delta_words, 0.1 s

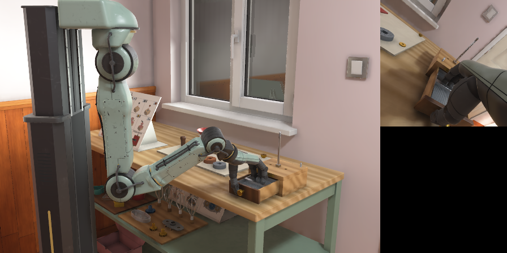R 207 528 1323, 20 97 12, 79 -23 57, 74, tips 19 7 149, 27 99 150, 5 102 150, -16 105 145. Base. Camera 573, 0 23 97, 100 0 0

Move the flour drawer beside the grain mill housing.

R right 4 down 1 away 2 tipaway 1 tipright 1 close 15t500538495i500479497m500488498r501495500
